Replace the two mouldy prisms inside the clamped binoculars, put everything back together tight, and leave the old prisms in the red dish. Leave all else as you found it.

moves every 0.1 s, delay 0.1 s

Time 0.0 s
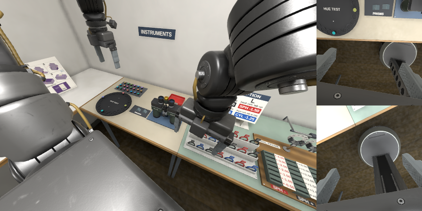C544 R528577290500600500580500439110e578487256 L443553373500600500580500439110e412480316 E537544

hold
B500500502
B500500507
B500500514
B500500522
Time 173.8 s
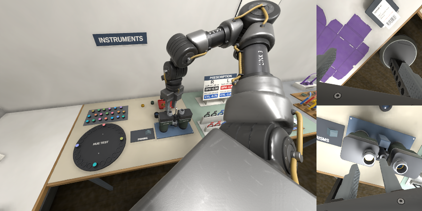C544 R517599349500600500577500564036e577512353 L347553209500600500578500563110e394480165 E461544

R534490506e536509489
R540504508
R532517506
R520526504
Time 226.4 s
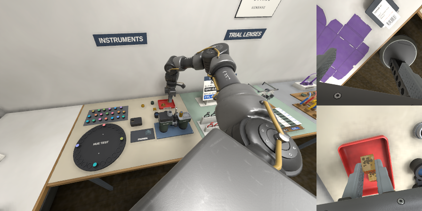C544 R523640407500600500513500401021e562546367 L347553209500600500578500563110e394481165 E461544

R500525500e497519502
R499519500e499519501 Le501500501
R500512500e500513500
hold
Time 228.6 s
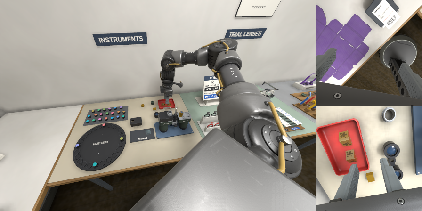C544 R512625388500600501514501401038e565537365 L346553209500600500578500563110e394480165 E461544

R474472453e486475497
R472475451e483478497
R472479451e479477496
R471486450499499500500e473476496
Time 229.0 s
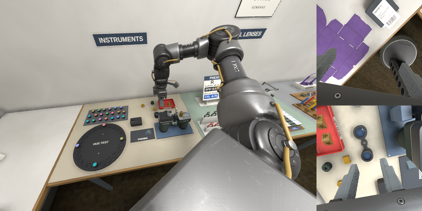C544 R501615370500600501515501401038e559527364 L347553209500600500578500563110e394480165 E461544

R470493449e468482497
R471507449e463494500
R473520452
R479534463499499500500
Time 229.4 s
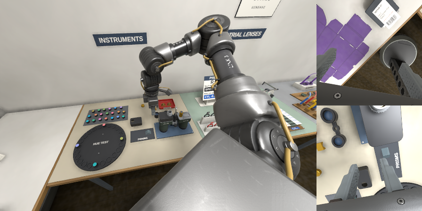C544 R490617350500600501516501401038e544524364 L347553209500600500578500563110e394480165 E461544

R485545473
R491547483
R495544490
R498534496
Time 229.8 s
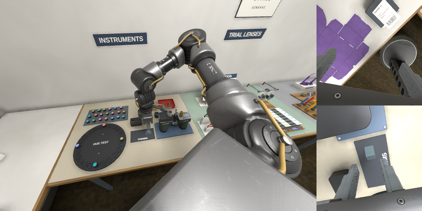C544 R485634341501600500517500401038e532536365 L347553209500600500578500563110e394480165 E461544

R500524498
R500511499
R500504500
hold
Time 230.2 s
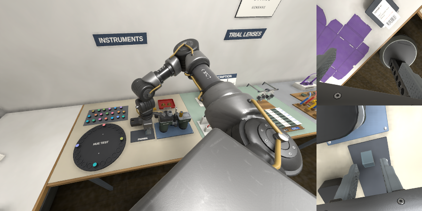C544 R485641341501600500517500401038e531541366 L347553209500600500578500563110e394480165 E461544

hold
hold
R498509501
R497518501
R498521501500499500500
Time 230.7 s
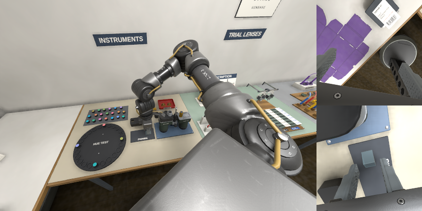C544 R484644341500600500517500401038e530544367 L347553209500600500578500563110e394480165 E461544

R500517501
R501510500
R500504499
hold
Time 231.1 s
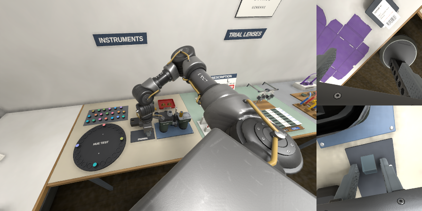C544 R484649341500600500518500402038e529548367 L347553209500600500578500563110e394480165 E461544

R500500500
R500500501500500500462
hold
hold
hold
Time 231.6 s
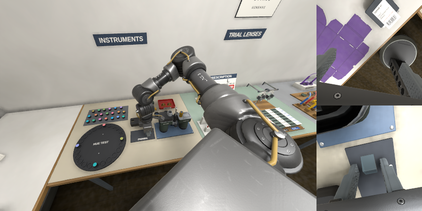C544 R484649341500600500518500402027e529548367 L347553209500600500578500563110e394480165 E461544

hold
hold
hold
hold
R501489500
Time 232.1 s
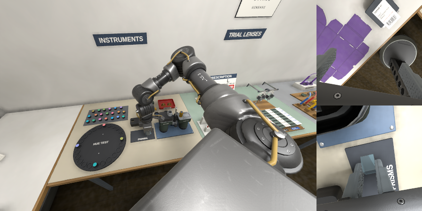C544 R484649341500600500518500402021e529548367 L347553209500600500578500563110e394480165 E461544

R501477500
R502462500
R505453500
R509447501
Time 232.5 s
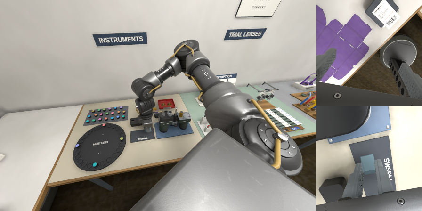C544 R485636341500600500518500402021e533538366 L347553209500600500578500563110e394480165 E461544

R514445503
R520447505e532462492
R525449506e538464491
R531454507e542464487
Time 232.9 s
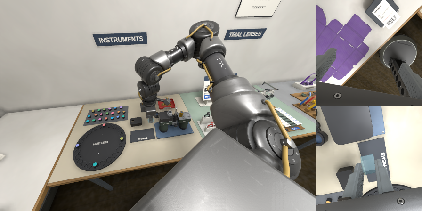C544 R492614343500600500518500402021e546523363 L347553209500600500578500563110e394480165 E461544

R537457508e549467485
R543465509e555479485
R548472510e558486483
R553480512e559493481
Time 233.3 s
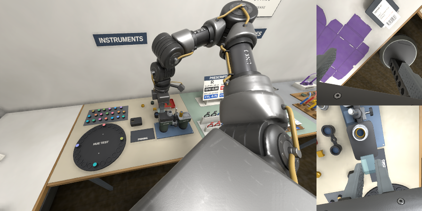C544 R509599347500600500518500402021e567513357 L347553209500600500578500563110e394480165 E461544

R555488512e560505483
R555499512e557521487
R553509512e553530488
R548522511e545533489
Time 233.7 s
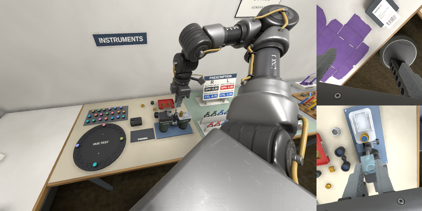C544 R531597351499600500518500402021e591520351 L346553209500600500578500563110e394480165 E461544

R539533509e534530491
R525539505e519529498
R511538503e508525504
R503532501e502516505
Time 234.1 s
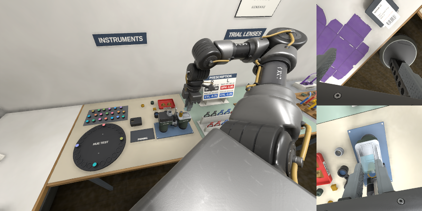C544 R542612354500600500518499402021e600532349 L346553209500600500578500563110e394480165 E461544

R500522500
R500511500
hold
hold
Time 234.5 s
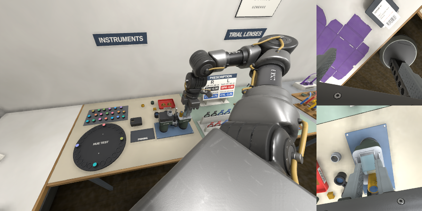C544 R542618354500600500518500402021e600534350 L347553209500600500578500563110e394480165 E461544

hold
hold
R500505500500501500500
R500510499
R500509499
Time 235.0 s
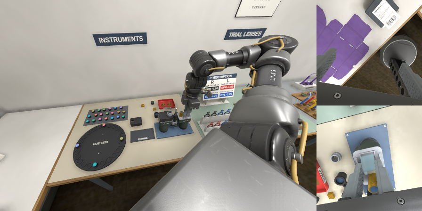C544 R542619354500600500517500401021e600535351 L347553209500600500578500563110e394480165 E461544

hold
hold
R500500500500500500517
hold
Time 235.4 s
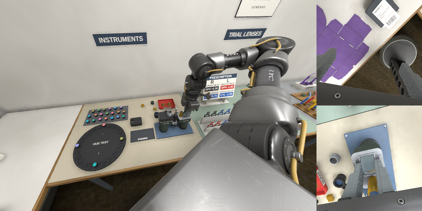C544 R542620354500600500517500401021e600535351 L347553209500600500578500563110e394480165 E461544

hold
hold
hold
hold
R500490500
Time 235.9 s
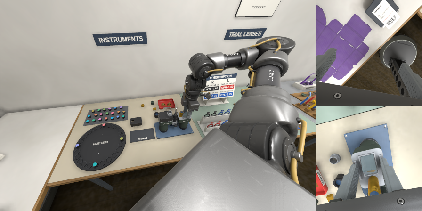C544 R542620354500600500517500401038e600535351 L347553209500600500578500563110e394480165 E461544

R499480501
R494474504
R488476509
R476487519
